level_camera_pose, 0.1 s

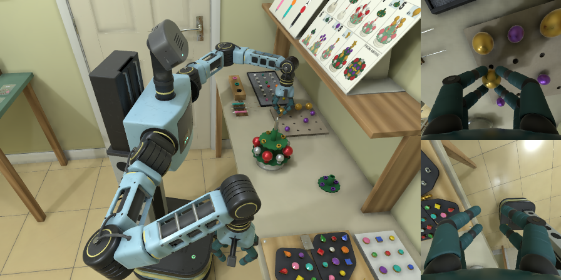R 56 663 340, 0 100 0, -98 0 19, 32, tips 19 -24 131, 19 24 131, -19 23 131, -19 -24 131. L 337 763 1098, -1 100 -9, 99 0 -16, 12, tips 19 15 129, 19 -13 129, -19 -11 129, -19 14 130. Base. Camera 1601, 0 65 76, 100 0 0
R514666335500600500402500519032t500500500i500500500m500500500r500500500 L584691524499600491599500484012t500500500i500500500m500500500r500500500 B500500500

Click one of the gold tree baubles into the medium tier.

R514666335500600500402500519031t500501500 L579687512499600497595500470000t500494498i500512495m500510496r500488495
